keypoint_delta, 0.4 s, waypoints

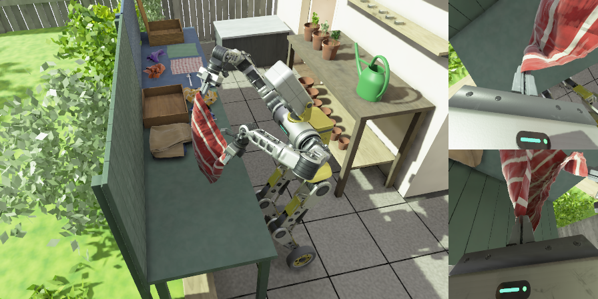R -128 792 1264, -45 82 -35, 75 14 -64, 2. L -19 1012 1062, -46 89 6, 51 21 84, 2. Base. Camera 2112, -2 66 75, 100 3 0

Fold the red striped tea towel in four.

R495516518529516498526515510 L500476483517507492518509502 B500500500
